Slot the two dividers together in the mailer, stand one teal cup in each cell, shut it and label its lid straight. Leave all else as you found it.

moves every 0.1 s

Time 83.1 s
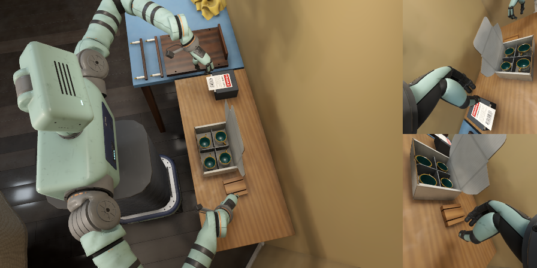C569 R519747272499600500569500572022t513522604i518556605m503556605e465684195 L496708395500600500409500541016t513475604i518447606m504447605e415673448

hold
R500495503500495498500t500494500i500506500m500506500 L501500497500505499500t500505500i500495500m500495500
R502492508500489497500t500491500i500508500m500508500 L504502494501510498500t500510500i500489500m500489500
R503490511500485497500 L507503492501513497500t500510500
R504488512501482496500 L508504491501516496500t500507500m500493500
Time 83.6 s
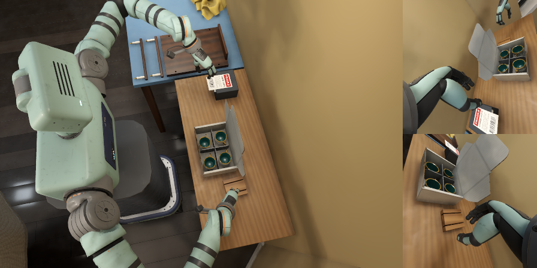C569 R520744276504600500555498583036t513515604i518564605m503564605e467683196 L498709392504600501416503555034t513484604i518437606m504437605e418676448

R504487512501481496500 L508504490501517496500
R502487512501482496500 L508504490501517496500
R503487512501482495500 L508504490501517496500
R503487512501481495500 L508504490501517496500
R503487512500481496500 L508504490501518496500
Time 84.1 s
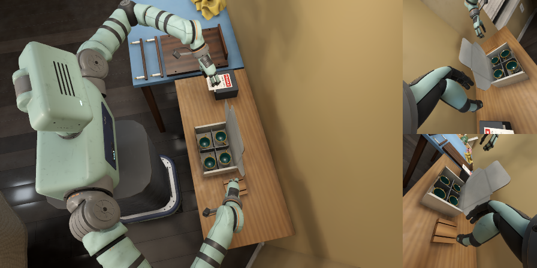C569 R523737283511599504522493597038t513514604i518564605m503564605e472682200 L503712387511599500440507579037t512486604i518436606m504435605e425684445

R504487511500482496500 L508505491501518496500
R504487511501482496500 L508505491501517496500
R503487512501482495500 L508504490501517496500
R503487512501482495500 L508503490501517496500
R504488512501482496500 L508504491501517496500
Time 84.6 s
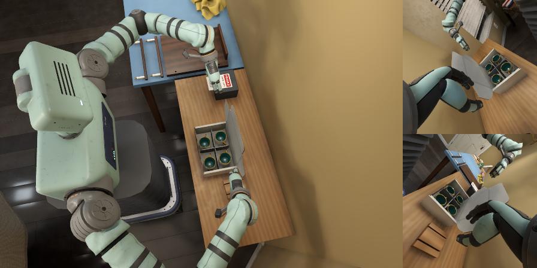C569 R526731290517598511487492599038t513514604i518564605m503564605e477684205 L509715382518598497470508595037t512486604i518436606m504435605e433690440

R504489512501481496500 L508504491501517496500
R504489512500482496500 L508504490501517496500
R505490512500482496500 L507504490501517496500
R505491513501482495500 L508504491501517496500
R505491513501482495500 L508504491501517496500
